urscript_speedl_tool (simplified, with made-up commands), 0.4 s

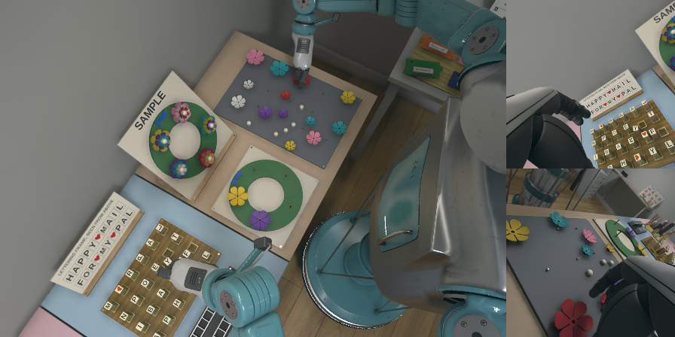R 127 1058 689, 0 100 -1, -17 -1 -99, 46, tips 15 5 124, 15 88 125, 6 44 74. L -116 789 68, 0 100 0, 97 0 -25, 96, tips 15 12 123, 21 -106 124, 4 -106 125. Base. Camera 1092, -2 94 34, 100 2 0

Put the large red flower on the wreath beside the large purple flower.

right: speedl(in_tool([0.000, -0.002, 0.010, 0.00, 0.00, 0.00]), a=5)
right: rq_move(134)
right: set_thumb([0.000, 0.000, 0.000])
right: set_index([0.000, 0.000, 0.000])
right: set_middle([0.000, 0.000, 0.000])
left: speedl(in_tool([0.000, 0.000, 0.000, 0.00, 0.00, 0.00]), a=5)
left: rq_move(0)
left: set_thumb([0.000, 0.000, 0.000])
left: set_index([0.000, 0.000, 0.000])
left: set_middle([0.000, 0.000, 0.000])
set_base([0.000, 0.000, 0.000])
